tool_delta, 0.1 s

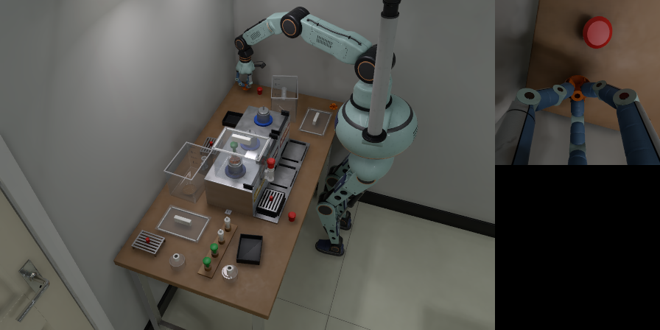R -32 1316 1844, 1 100 1, -50 1 -86, 11, tips 0 -13 146, 12 7 145, -11 7 145. Base. Camera 2078, -1 72 69, 100 2 0

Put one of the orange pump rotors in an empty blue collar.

R520522461500500503489t500506498i492496496m508495495 B500500500
